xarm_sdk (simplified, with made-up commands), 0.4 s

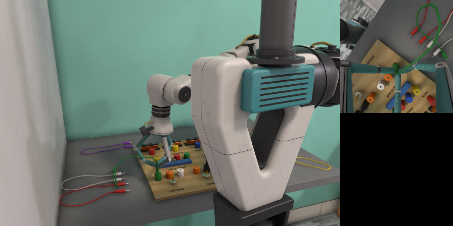R 404 40 39, 0 8 -100, 100 -1 0, 9, tips 0 -11 164, 8 8 166, -6 8 167. Base. Camera -342 344 516, 86 -41 -31, -43 -90 -1
arm.set_servo_cartesian([403.7, 39.5, 39.4, 179.8, -4.7, 89.7])
arm.set_gripper_position(42)
arm.move_thumb(0.0, -10.8, 164.3)
arm.move_index(8.1, 8.0, 166.4)
arm.move_middle(-5.5, 8.1, 166.6)
base.move(0.0, 0.0, 0.0)

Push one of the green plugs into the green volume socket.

arm.set_servo_cartesian([402.7, 36.4, 42.9, 180.1, 0.1, 89.5])
arm.set_gripper_position(71)
arm.move_thumb(0.0, -12.8, 166.3)
arm.move_index(12.2, 8.0, 167.4)
arm.move_middle(-11.5, 7.9, 167.5)
base.move(-0.1, 0.1, 0.0)
